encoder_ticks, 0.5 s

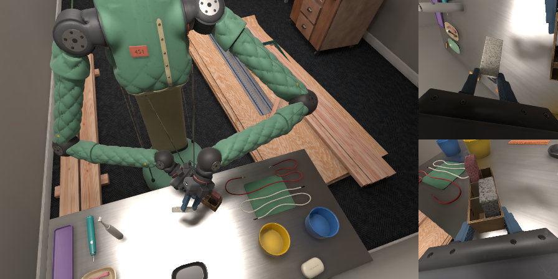R joints 10 30 -55 121 -2 -47 -148, 571 54 25, 66 53 -53, 62 -78 0, 53. L joints 52 41 -74 121 -138 58 -92, 679 -4 169, 42 -51 -75, -1 82 -57, 39. Torso joints 864. Camera 980 -30 1063, -53 17 -83, 30 95 1
2163,2390,1421,3424,2029,1510,359,53,2643,2517,1209,3426,480,2708,998,39,864

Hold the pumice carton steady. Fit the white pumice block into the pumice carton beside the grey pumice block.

2163,2389,1421,3424,2029,1510,359,48,2684,2587,1163,3483,462,2647,798,29,864
